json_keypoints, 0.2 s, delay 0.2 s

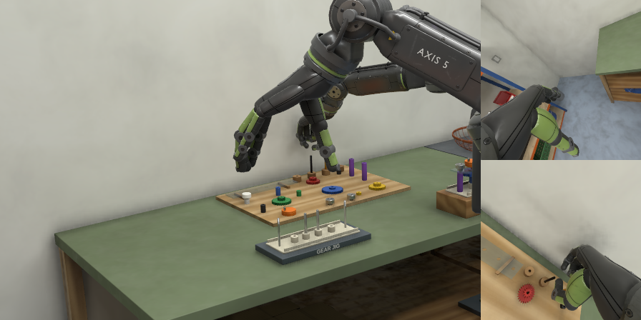R 584 -620 939, 1 0 -100, 81 -59 1, 9, tips 18 30 107, 17 65 108, 6 43 74, -10 40 66, -22 39 59. L 313 474 1225, 0 0 -100, -100 0 0, 96, tips 15 12 123, 21 -106 124, 4 -106 125, -13 -107 122, -28 -104 102. Base. Camera 6 1472 1517, 34 -90 -26, -94 -34 -6
{"right": {"points": [583.2, -619.8, 1059.2, 572.2, -611.6, 939.1, 596.0, -628.9, 939.3], "thumb": [17.9, 29.7, 106.5], "index": [17.4, 65.0, 108.0], "middle": [6.2, 43.3, 74.3], "ring": [-10.1, 40.2, 65.8], "little": [-21.7, 38.8, 59.4]}, "left": {"points": [312.8, 473.6, 1344.5, 254.7, 473.5, 1224.6, 370.7, 473.6, 1224.5], "thumb": [15.0, 12.0, 123.1], "index": [21.1, -105.6, 124.2], "middle": [4.0, -106.2, 125.3], "ring": [-12.6, -106.9, 121.5], "little": [-28.2, -104.4, 102.2]}, "base": [0.0, 0.0, 0.000]}

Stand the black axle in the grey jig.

{"right": {"points": [583.5, -619.9, 1055.8, 572.3, -611.5, 935.7, 596.1, -628.9, 935.9], "thumb": [17.9, 29.6, 106.6], "index": [18.0, 65.3, 108.1], "middle": [6.7, 43.8, 74.1], "little": [-21.4, 38.8, 59.5]}, "left": {"points": [312.8, 474.1, 1344.3, 254.8, 473.9, 1224.3, 370.8, 474.0, 1224.3]}, "base": [0.0, -0.1, 0.000]}
